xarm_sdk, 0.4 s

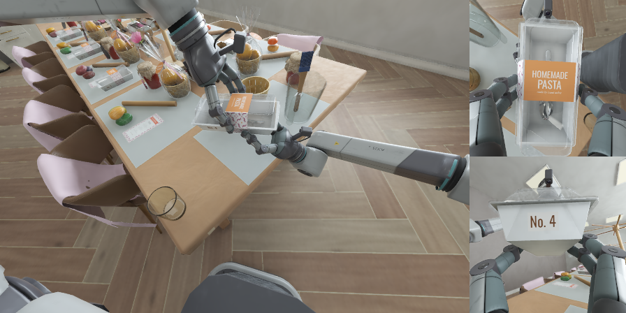R 554 85 934, -3 76 64, 100 3 1, 68, tips 0 -44 145, 12 44 146, -12 38 146. L 552 122 966, -1 -38 -92, -100 -3 2, 87, tips 0 54 146, 12 -51 147, -12 -49 147. Camera 275 24 1211, 51 22 -83, 25 -96 -10
right.set_servo_cartesian([553.8, 84.7, 933.6, 1.2, -49.9, -89.2])
right.set_gripper_position(461)
right.move_thumb(0.0, -44.5, 145.3)
right.move_index(11.5, 44.0, 146.4)
right.move_middle(-11.5, 38.0, 146.1)
left.set_servo_cartesian([552.3, 121.7, 965.7, 178.5, -22.5, -87.9])
left.set_gripper_position(588)
left.move_thumb(0.0, 54.2, 145.7)
left.move_index(11.5, -51.1, 146.6)
left.move_middle(-11.5, -49.2, 146.7)

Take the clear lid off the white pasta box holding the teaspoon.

right.set_servo_cartesian([553.5, 84.8, 934.1, 1.4, -49.8, -89.2])
right.set_gripper_position(360)
right.move_thumb(0.0, -24.7, 142.4)
right.move_index(11.5, 26.1, 144.4)
right.move_middle(-11.5, 21.2, 143.2)
left.set_servo_cartesian([553.1, 123.2, 969.8, 178.5, -22.2, -87.9])
left.set_gripper_position(488)
left.move_thumb(0.0, 33.3, 144.7)
left.move_index(11.5, -34.1, 146.5)
left.move_middle(-11.5, -37.1, 146.7)
